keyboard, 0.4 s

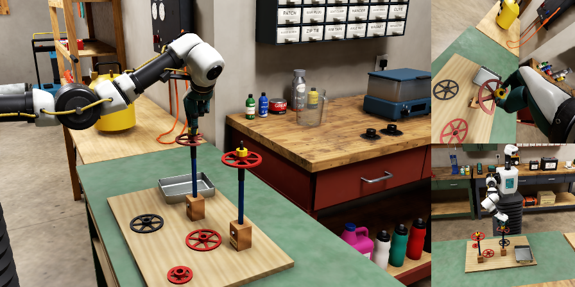R -68 345 1037, 0 100 0, -27 0 96, 12, tips 17 28 124, 15 65 125, 7 45 63, -10 43 56, -22 42 51. Base. Camera 650, 0 35 94, 100 1 0

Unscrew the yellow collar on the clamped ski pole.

> a1 f3 w2 q1 x12 thumb -1 0 0
